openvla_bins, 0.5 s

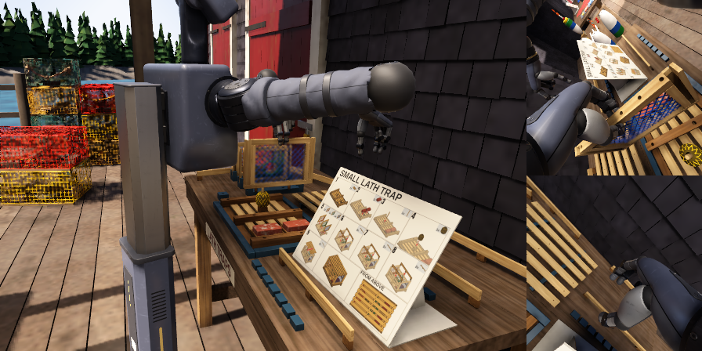R 316 -76 1154, -3 96 26, 83 -12 55, 59, tips 15 10 124, 24 84 125, 6 84 125, -10 41 66, -22 39 59. L 59 -118 1307, 12 94 31, -34 -26 91, 13, tips 15 -32 125, 23 -60 125, 6 -60 126, -10 -43 56, -22 -42 51. Base. Camera 545, 2 -96 -27

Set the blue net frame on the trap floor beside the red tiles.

128 128 128 128 128 128 158 128 128 128 128 128 128 128 128 128 128 128 128 128 128 128 142 184 58 128 128 128 0 127 128 128 128 128 128 128 129 127 128 128 128 128 128 128 128 128 128
